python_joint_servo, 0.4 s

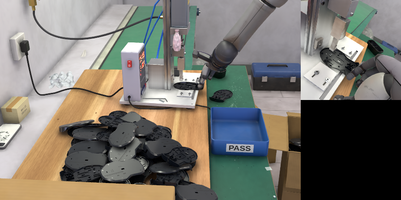R joints 132 1 -8 99 102 31 -16, 557 -312 83, 42 -2 -91, -4 -100 0, 20, tips 12 17 104, 13 62 105, 5 37 62, -8 34 55. Torso joints 712. Camera 554 1032 670, 12 -89 -44, -99 -12 -3
arm.servo_j([2.310, 0.017, -0.148, 1.735, 1.788, 0.545, -0.279])
arm.gripper.move(0.020)
arm.move_thumb(0.012, 0.017, 0.104)
arm.move_index(0.013, 0.062, 0.105)
arm.move_middle(0.005, 0.037, 0.062)
arm.move_ring(-0.008, 0.034, 0.055)
torso.move(0.712)

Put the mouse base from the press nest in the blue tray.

arm.servo_j([2.241, 0.289, -0.137, 1.515, 1.892, 0.669, -0.711])
arm.gripper.move(0.023)
arm.move_thumb(0.012, 0.015, 0.104)
arm.move_index(0.012, 0.064, 0.105)
arm.move_middle(0.005, 0.037, 0.063)
